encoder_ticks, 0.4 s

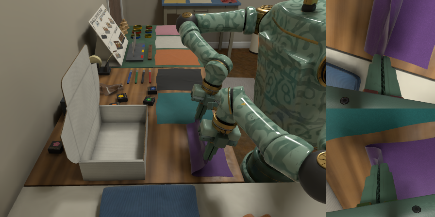R joints 98 16 -105 122 98 -101 58, 388 -32 76, 25 -3 -97, -96 12 -25, 2. L joints 83 51 -90 133 91 -102 18, 410 178 77, 23 -3 -97, -96 12 -23, 2. Torso joints 266. Base. Camera 617 721 648, -10 -82 -57, -99 12 0
3167,2233,849,3439,3159,897,2710,2,2997,2627,1026,3562,3089,889,2252,2,266,0,0,2048

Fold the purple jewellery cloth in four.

3162,2181,792,3497,3100,865,2846,0,2944,2658,996,3650,2969,883,2320,0,266,0,0,2048
